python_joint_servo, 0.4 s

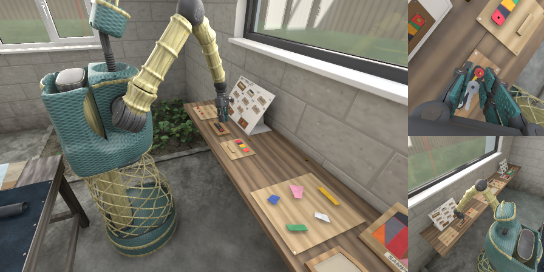R joints 145 -3 19 115 142 45 121, 642 -122 94, -2 -32 -95, -96 -27 11, 23. Torso joints 598. Base. Camera 32 -1070 733, 36 74 -57, 90 -44 1
arm.servo_j([2.529, -0.046, 0.327, 1.999, 2.482, 0.788, 2.116])
arm.gripper.move(0.023)
torso.move(0.598)
base.move(0.000, 0.000, 0.000)

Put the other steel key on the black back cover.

arm.servo_j([2.547, -0.122, 0.268, 2.040, 2.477, 0.790, 2.479])
arm.gripper.move(0.018)
torso.move(0.597)
